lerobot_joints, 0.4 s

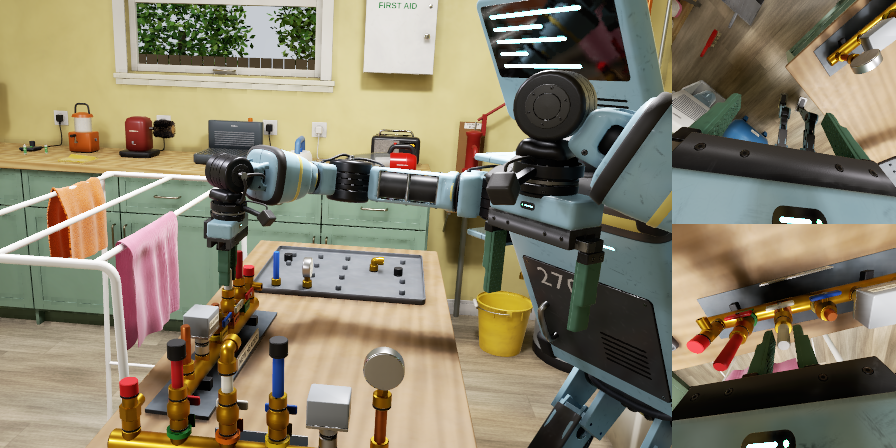R joints 119 51 -81 68 -94 97 -125, 606 -439 156, 3 -1 -100, 62 78 1, 26. L joints 133 39 -72 96 -74 115 -118, 487 209 323, 0 0 -100, 0 -100 0, 110. Torso joints 384. Base. Camera 984 629 556, -49 -84 -25, -87 50 4
{"right_j1.pos": 119.1, "right_j2.pos": 51.2, "right_j3.pos": -81.4, "right_j4.pos": 67.7, "right_j5.pos": -94.3, "right_j6.pos": 97.2, "right_j7.pos": -125.3, "right_grip.pos": 23, "left_j1.pos": 133.4, "left_j2.pos": 39.0, "left_j3.pos": -72.4, "left_j4.pos": 95.9, "left_j5.pos": -74.3, "left_j6.pos": 115.1, "left_j7.pos": -117.8, "left_grip.pos": 100, "t1.pos": 384.3, "forward.pos": 0.0, "left.pos": 0.0, "turn_left.pos": 0.0}

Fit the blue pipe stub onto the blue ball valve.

{"right_j1.pos": 124.9, "right_j2.pos": 51.7, "right_j3.pos": -79.7, "right_j4.pos": 66.1, "right_j5.pos": -93.7, "right_j6.pos": 104.3, "right_j7.pos": -126.3, "right_grip.pos": 23, "left_j1.pos": 133.4, "left_j2.pos": 38.9, "left_j3.pos": -72.4, "left_j4.pos": 95.9, "left_j5.pos": -74.3, "left_j6.pos": 115.1, "left_j7.pos": -117.7, "left_grip.pos": 100, "t1.pos": 384.3, "forward.pos": -0.1, "left.pos": -0.1, "turn_left.pos": 0.0}
